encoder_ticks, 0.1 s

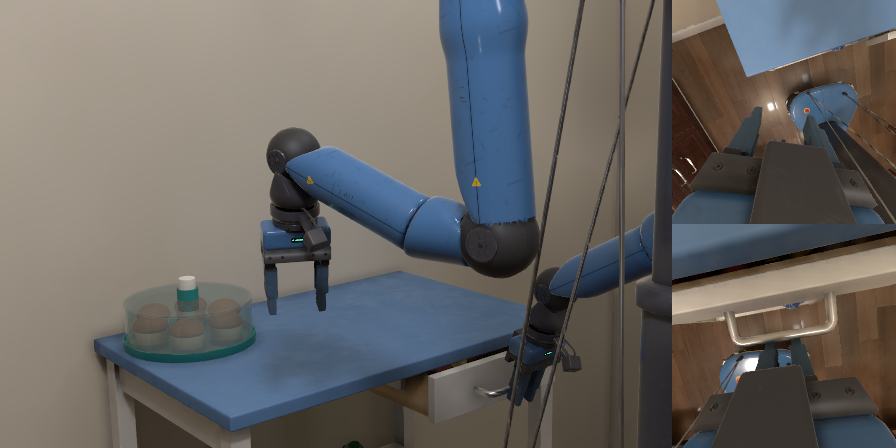R joints -6 -11 71 -2 -41 4, 381 -187 737, 34 2 -94, 6 -100 0, 21. L joints 21 -13 125 8 -105 -43, 358 290 1002, 16 -8 -98, -42 -91 0, 60. Torso joints 836. Base. Camera -825 1012 1401, 81 -55 -20, -56 -83 -3
1976,1928,2854,2027,1587,2096,21,2281,1895,3472,2134,857,1562,60,836,0,0,2048

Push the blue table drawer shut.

1978,1941,2846,2031,1592,2093,22,2282,1896,3470,2134,858,1561,60,836,0,0,2048
